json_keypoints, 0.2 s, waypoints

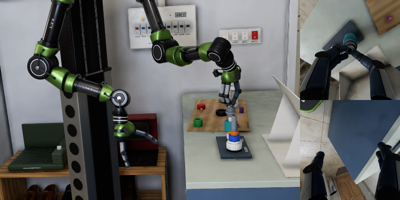R 296 -146 878, 47 28 -83, 42 76 50, 126, tips 0 -75 146, 12 74 147, -12 74 147. L 577 107 1055, 0 0 -100, 27 96 0, 6, tips 0 12 144, 12 -13 146, -12 -10 145. Base. Camera 1230 -1355 1500, -57 78 -26, 82 57 -5
{"right": {"points": [239.0, -179.8, 977.9, 265.1, -201.0, 841.5, 326.6, -90.3, 914.4], "thumb": [0.0, -74.9, 145.6], "index": [11.5, 73.7, 146.7], "middle": [-11.5, 73.7, 146.7]}, "left": {"points": [577.4, 107.8, 1174.8, 580.9, 120.2, 1054.8, 573.9, 94.8, 1054.9], "thumb": [0.0, 11.8, 143.7], "index": [11.5, -12.8, 145.9], "middle": [-11.5, -10.5, 145.2]}, "base": [0.0, 0.0, 0.000]}

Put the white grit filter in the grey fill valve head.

{"right": {"points": [239.3, -180.4, 977.7, 265.1, -201.0, 841.2, 327.1, -90.9, 914.5], "thumb": [0.0, -74.8, 145.6], "index": [11.5, 73.6, 146.8], "middle": [-11.5, 73.6, 146.7]}, "left": {"points": [577.2, 108.2, 1171.8, 579.9, 117.0, 1051.8, 574.6, 97.8, 1051.9], "thumb": [0.0, 8.2, 142.3], "index": [11.5, -9.3, 144.4], "middle": [-11.5, -7.6, 144.3]}}
